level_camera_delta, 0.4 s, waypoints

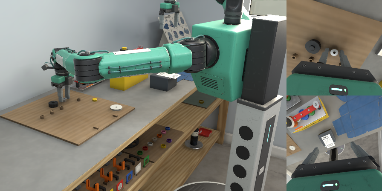R 148 311 1777, 0 100 0, 69 0 72, 110. L -361 608 1437, 0 100 1, 45 -1 89, 38. Base. Camera 1496, 1 38 93, 100 -3 0

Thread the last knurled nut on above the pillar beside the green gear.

R500500500500500500500 L500503500500501500462 B500500499
